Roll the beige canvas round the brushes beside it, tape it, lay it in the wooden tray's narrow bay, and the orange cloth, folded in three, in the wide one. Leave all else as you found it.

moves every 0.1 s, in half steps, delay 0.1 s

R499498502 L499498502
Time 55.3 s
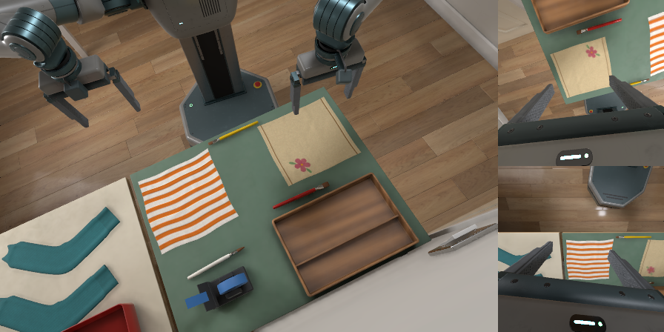C567 R391662356500600500596500527128e312611384 L526672362500600500404500473128e573617432

R499494502 L499494502
R501484503e503488497 L499484502e497488497
R501470503e503472497 L501470503e499474497
R501452503e503456497 L501452503e499458497
R500438504e503446497 L500438504e497446497
R499430504e505440498 L499430504e497442497
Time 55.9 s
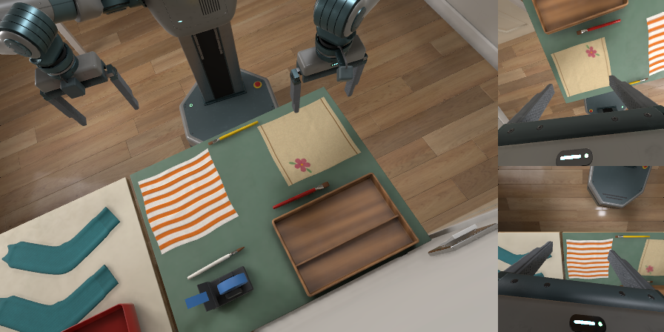C567 R392659356500600500596500527128e312607384 L526669362500600500404500473128e573614432

R499432502e505440498 L499432502e497440497
R499436502e503442497 L499436502e498442495
R501440503e503442497 L499440502e498442495
R501440503e503442497 L499440502e498444495
R501440503e503442497 L499440502e497444497
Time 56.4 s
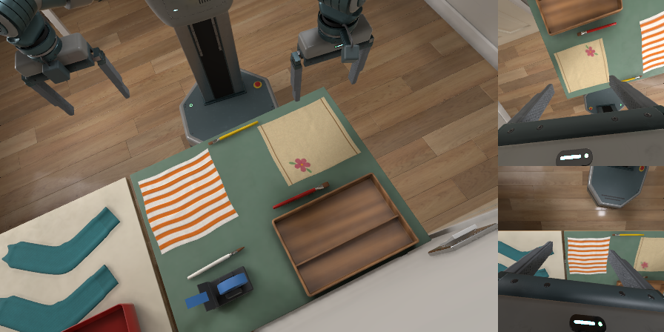C567 R391647356500600500596500527128e313596384 L526656362500600500404500473128e573603432

R499444502e503444497 L501444503e499446497
R499442502e503444497 L501442503e499446497
R499444502e501446496 L501444503e500446496
R501440503e503442497 L499440502e498444495
R500440504e503442497 L499440502e498444495
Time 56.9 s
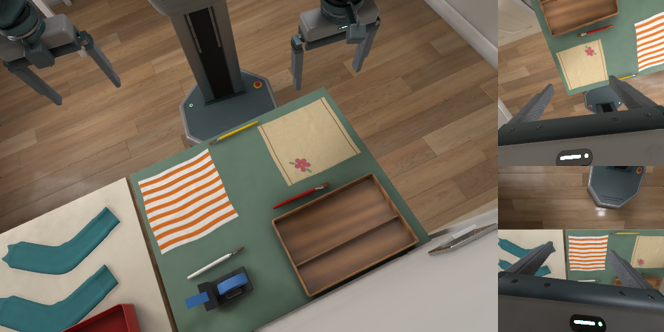C567 R391636356500600500596500527128e313585384 L526646362500600500404500473128e573592432

R500442504e503444497 L499442502e498444495
R499452504e501448496 L499452504e500448496
R499468502e501462496 L500468504e501464496
hold
L501492503
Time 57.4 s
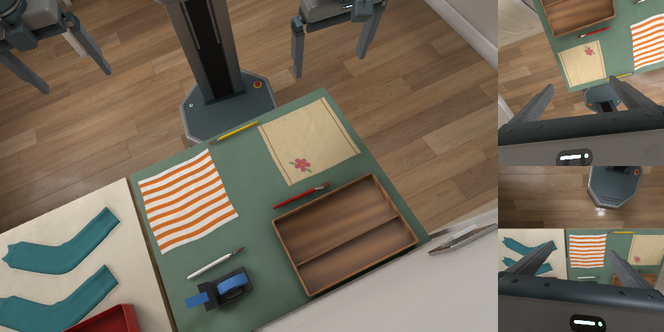C567 R391626356500600500596500527128e312574384 L526636362500600500404500473128e573581432

hold
hold
hold
hold
hold
B503500502
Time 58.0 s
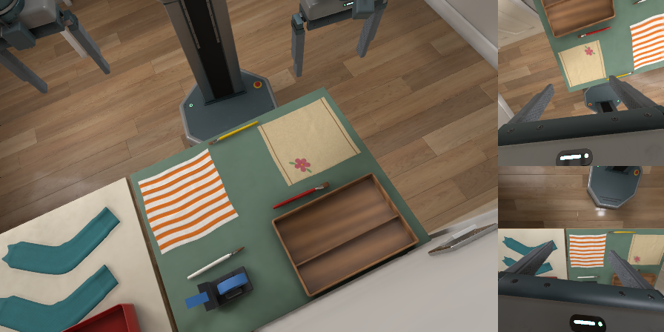C567 R391625356500600500596500527128e312573384 L526635362500600500404500473128e573580432

B512499506
B523498513
B534497519
B543496523
B548495525
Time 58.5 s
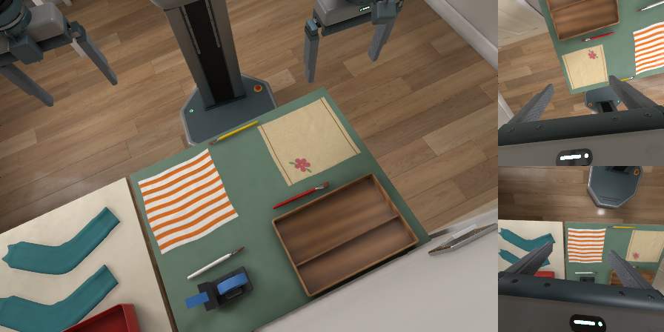C567 R399625345500600500595500531128e318573372 L533635357500600500405500469128e577580428

B549496527
B547496526
B542497523
R500494509 B534497519
B524498513
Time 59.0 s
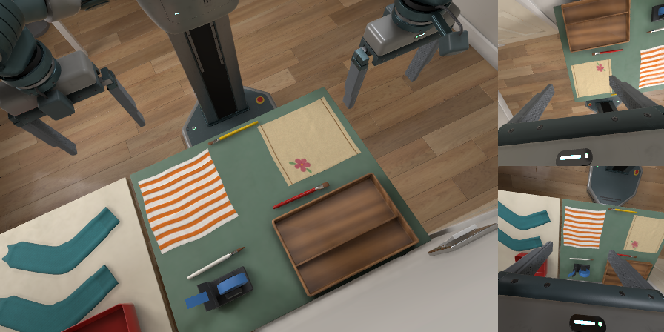C567 R417626319500600500592500539128e334573339 L550635342500600500408500461128e587580419

B512499506
hold
hold
hold
hold
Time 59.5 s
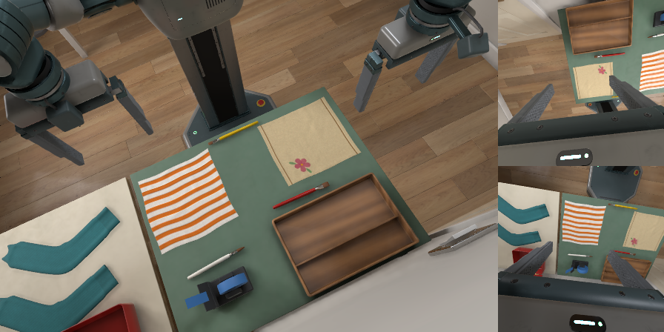C567 R421625316500600500591500541128e338573331 L553634341500600500409500459128e590580417

hold
hold
hold
hold
R509530491500516500492 L513524530500500500488
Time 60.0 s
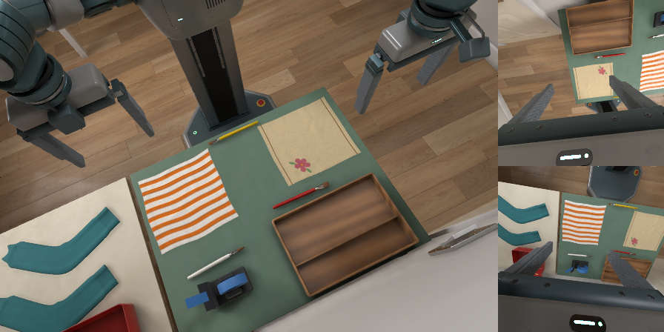C567 R421625315500600500591500541128e339573331 L553635340500600500409500459128e590580416

R522564473500530500483 L528552552500500500476
R534596459500544500500 L544576573
R539606455500548500492e535532467 L551584581500500500488
R539610455500552500500e536530468 L551586585
R536610456498552499492 L549586589500500500488
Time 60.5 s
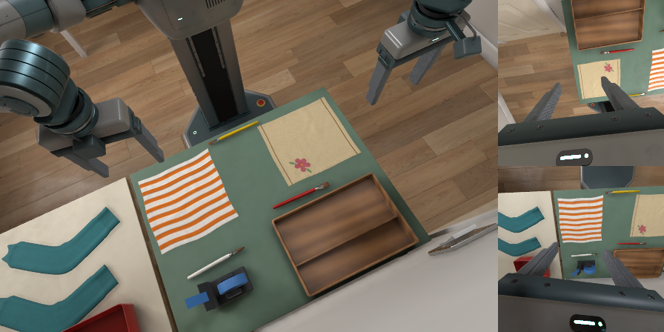C567 R426639309500600501598500520103e342577327 L559646350500600500409500459092e596586425

R534610455498552499500 L547586588
R535610453498552499491 L548584586500500500488
R535610453498552499500 L548586586e528548589
R538610452498552499492e553540466 L548586586500500500488
R537612454498552499500e552540467 L550586587
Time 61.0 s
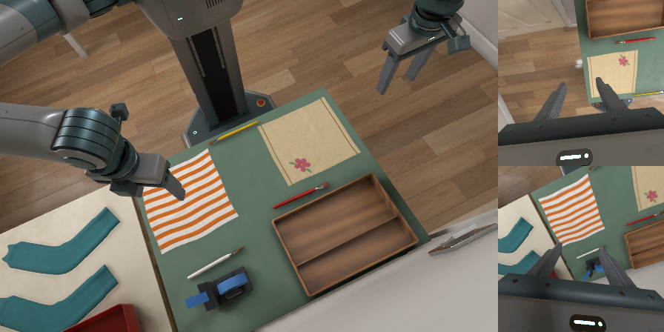C567 R433660300500600501599500486078e350584321 L569663366500600500409500459056e604597442

R537610454498552499491 L548584586500500500489
R535610453498552499500 L548584586
R535610453498552499492 L547586588500500500488
R536610451498552499500 L548586586
R535610453498552499492 L546584585500500500493
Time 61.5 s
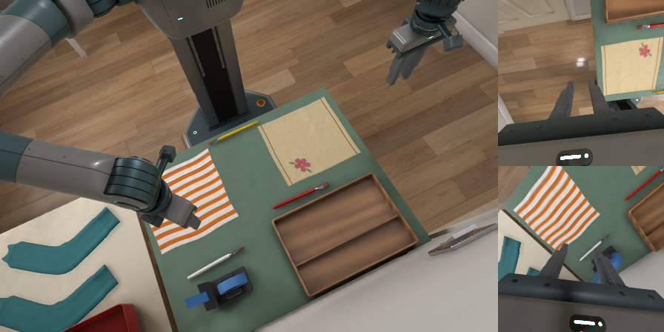C567 R440682291500600501588501453061e360592314 L579679383500600500409500459033e607606461

R535610453498550499500e566554475 L541574575
R535610453498550499491e567556478 L534560562
R536610451498552499500 L521538541
R536610451498552499492
R536612451498552499500
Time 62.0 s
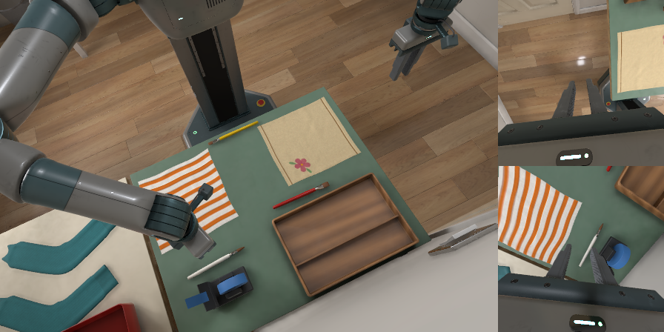C567 R447703281500600501567501426036e372603310 L586692395500600500409500459026e607613476

R532606454498550499500
R525578468498536499500
hold
hold
hold
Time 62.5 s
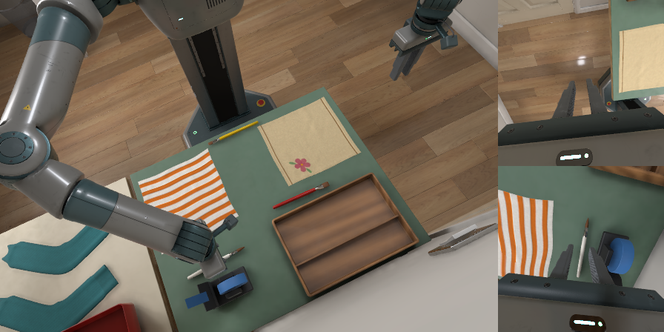C567 R453719274500600501546501411036e383615308 L586693395500600500409500459026e606613478

hold
R498500499498500499500
hold
hold
hold
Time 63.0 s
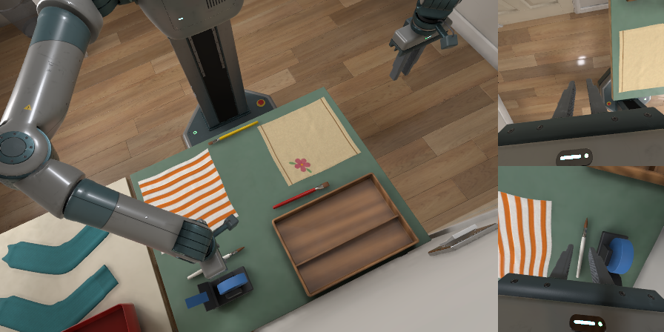C567 R453720274500600500546500411036e383615308 L586693395500600500409500459026e606613478

hold
R496496503
L496496503
R496496503
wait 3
R500516496
R501536489
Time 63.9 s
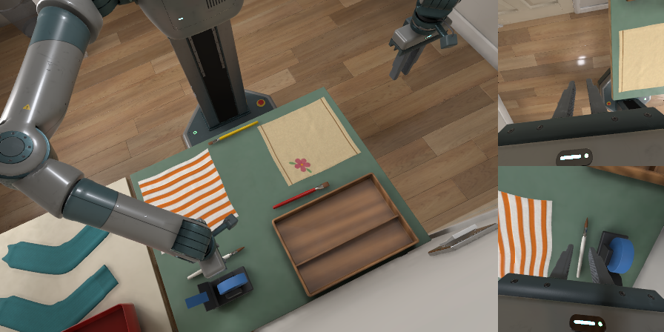C567 R452719274500600500546500411036e382615308 L586692396500600500409500459026e606613478

R503556490
R501562494
R498556499
R497546501
R497532501
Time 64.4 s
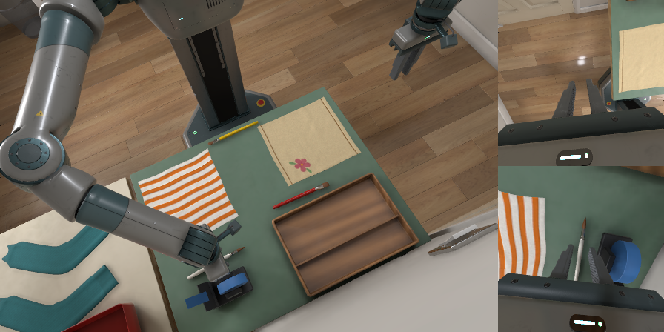C567 R453728273500600500546500411036e385621308 L586692395500600500409500459026e606613478

R497524501
hold
hold
hold
hold
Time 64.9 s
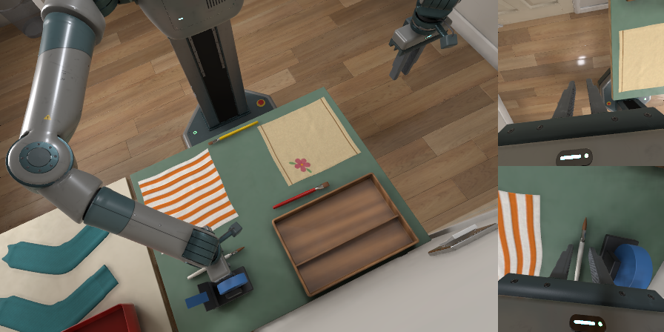C567 R453733273500600500546500411036e386624308 L586692396500600500409500459026e606613478

R499496502500500500496
R499494502500500500464
R499492502
hold
hold
hold
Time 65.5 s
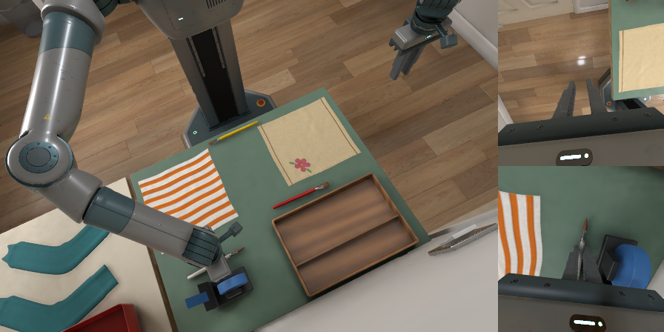C567 R453733273500600500546500411010e386624308 L586692396500600500409500459026e606613478

hold
R497496501
R497486501
R497470501
R497442501e494460499
R497418501e489448499
R496402503
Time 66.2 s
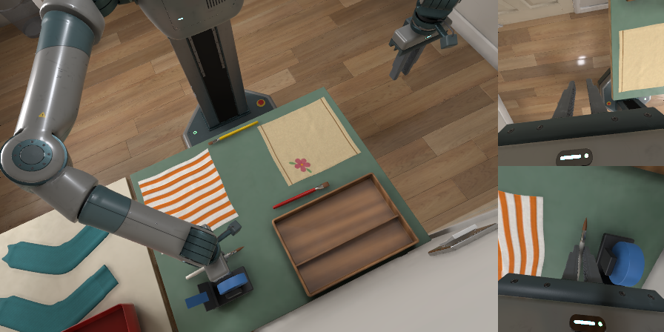C567 R453728273500600500546500411010e386622308 L586692395500600500409500459026e606613478

R498398503
R496422503
hold
hold
hold
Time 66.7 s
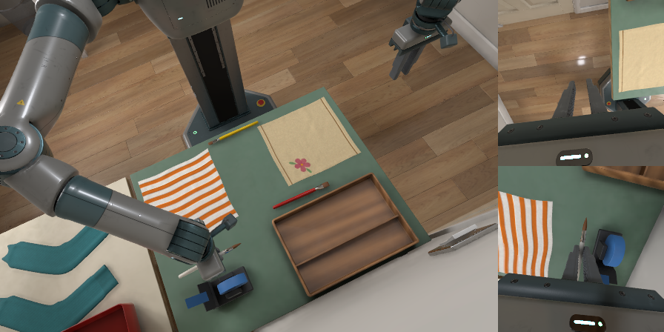C567 R453713273500600500546500411010e382612308 L586692396500600500409500459026e606613478

hold
hold
R523494538500502500500
R548490575
R572486606
R578486619500502500500e556480499
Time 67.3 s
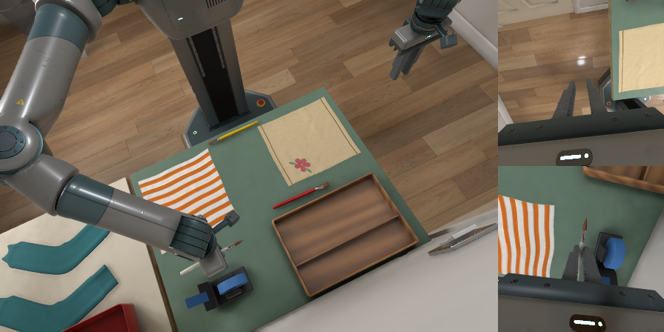C567 R455712277500600500545500411010e383611308 L586692395500600500409500459026e606613478

R581488623e562482500
R580490624e572484501
R580492624500502500500
R580494624
R581496625501502498500
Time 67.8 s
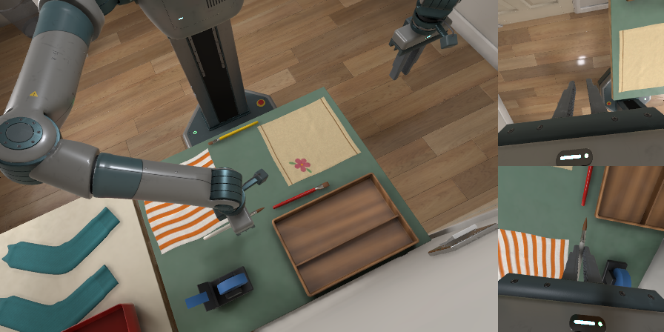C567 R471710299500600499544500410010e394607308 L586692396500600500409500459026e606613478

R581498625501502498500
R582498624
R580500624500502500500e606504520
R580502624e605500524
R580504624501502498500e612504530
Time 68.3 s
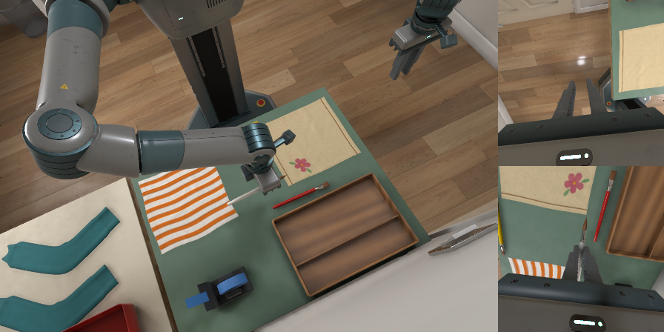C567 R487710322500600499543499410010e411606310 L586692396500600500409500459026e606613477

R581506623501504498500
R581508623
R580510624
R581512623
R580514624500502500500
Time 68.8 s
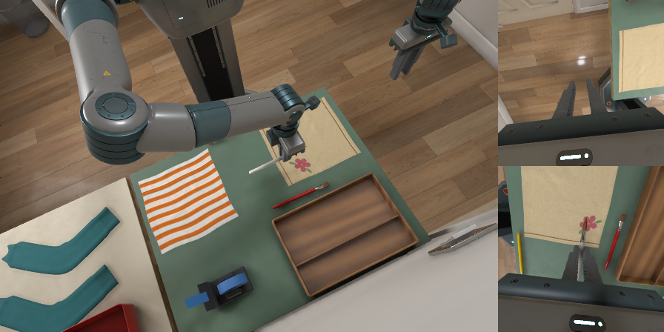C567 R503712346500600499541500409010e433607316 L586692396500600500409500459026e606613477

R581514625
R581516625501502498500e613522572
R578516619501502498500e604524572 Le499498493
R556512588
hold
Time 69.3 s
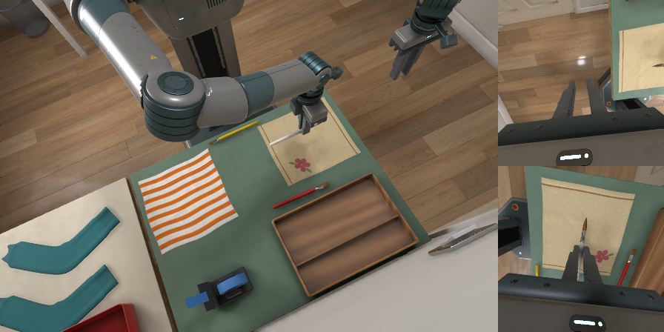C567 R519715369499600500540500408010e454612328 L586693396500600500409500459026e606613477

hold
hold
hold
hold
R501526503
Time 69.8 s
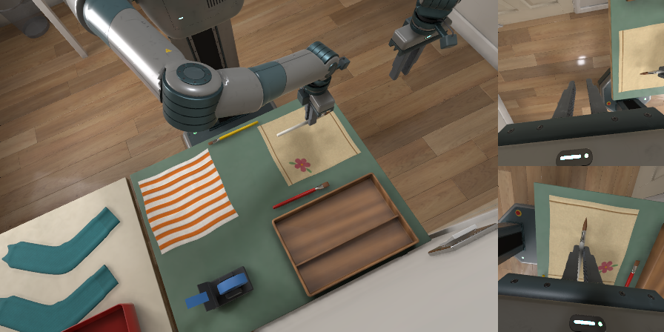C567 R523716375500600500540500408010e459613332 L586692395500600500409500459026e606612477

R501554503
R501580503
R502586501
R502570501
R499550502498500499510
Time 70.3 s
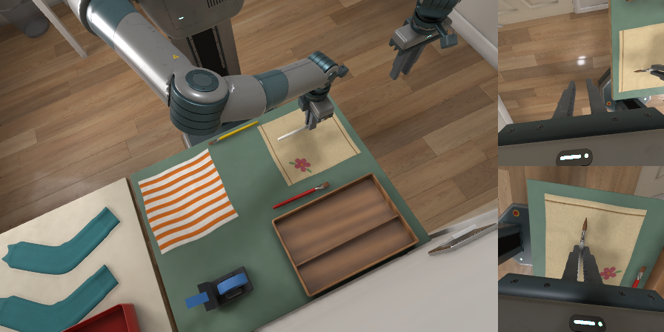C567 R524725375499600500540500408010e461620333 L586692396500600500409500459026e606612477

R499526502498500499508
R497512501
hold
hold
hold
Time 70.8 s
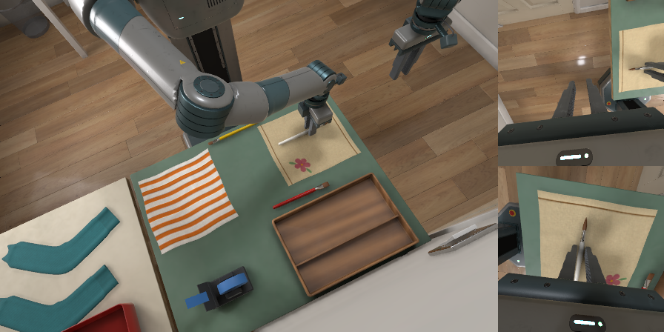C567 R524732376500600500540500408018e461625334 L586692396500600500409500459026e606612477

hold
R493466501
R481438501500500500503
R451426502
R416436504500498500503
R385452505e438450452
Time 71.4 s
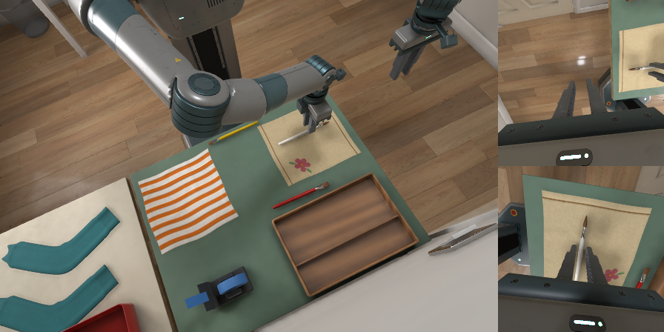C567 R522726375500600499540499408021e460620332 L586692396500600500409500459026e606612477

R369464505500498500503e431456450
R360474505e425460449
R356482507502500501503e423474453
R355490506e421480454 L497498501
R352496507502500501503
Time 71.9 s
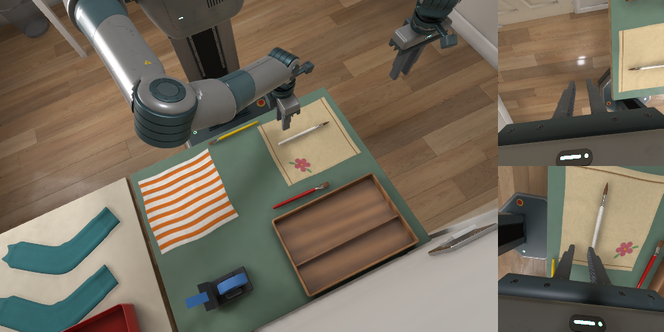C567 R499719376501600499541499409029e447611323 L586692396500600500409500459026e606612477

R353500505
R353506505501500503503
R355508506e420516467
R361510507e422520471
R396508506e441514479
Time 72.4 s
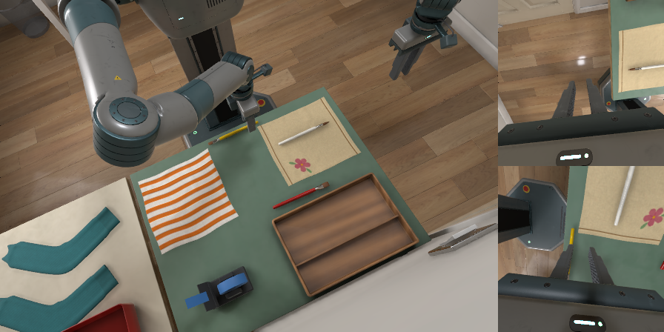C567 R472719377501600500541499409035e430611315 L586692395500600500409500459026e606612477

Re466508488
R473502503
hold
hold
hold
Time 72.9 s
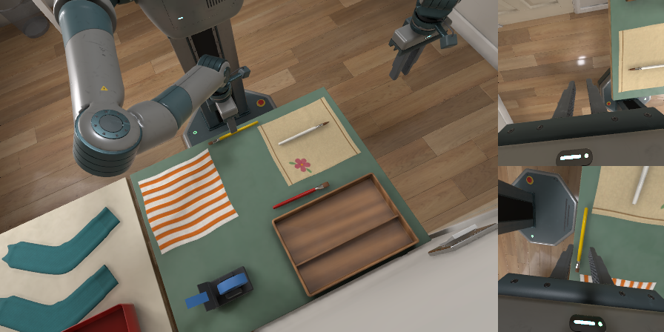C567 R459720378500600500541500409035e423613312 L586692395500600500409500459026e606612477

hold
hold
R497500501
R496500500
hold
hold
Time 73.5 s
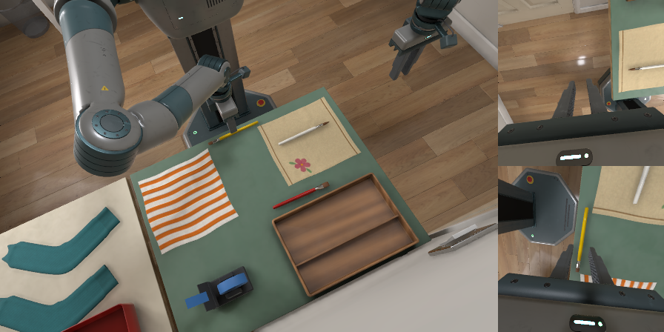C567 R459720378500600500541500409035e423613312 L586692395500600500409500459026e606612477

hold
hold
R502518501
R506538501
R506556501
R504562500e509552505
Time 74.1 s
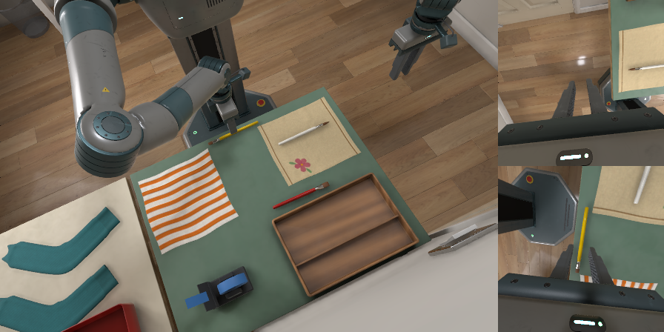C567 R459722378500600500541500409035e423615312 L586692396500600500409500459026e606612477

R502554501
R499542502
R497524501
R497512501
hold
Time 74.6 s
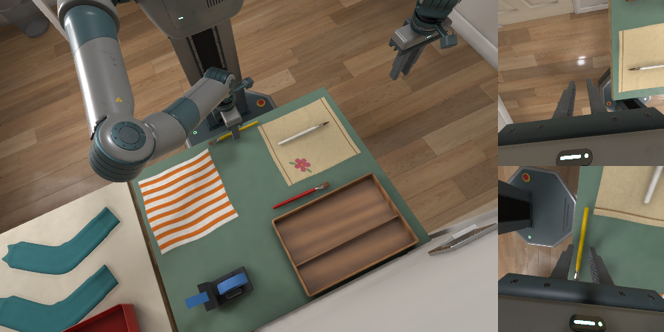C567 R460732378499600500541500409035e424624313 L586692395500600500409500459026e606612477

R497500501498500499464
hold
hold
hold
hold
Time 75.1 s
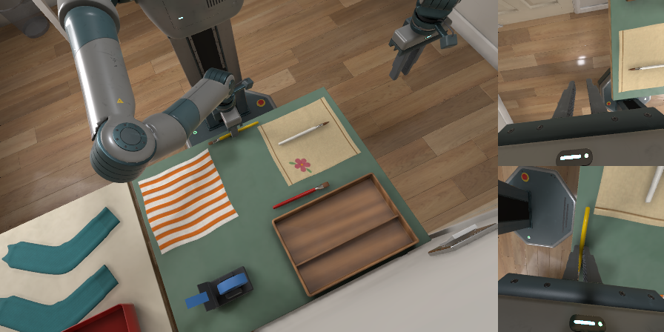C567 R460733378500600499541499409009e424625313 L586692395500600500409500459026e606612477

R499486502
R499470502
R499442502e500446496
R497420501e496426495 Le500502496
R497402501e493410496
R497400501e490404497
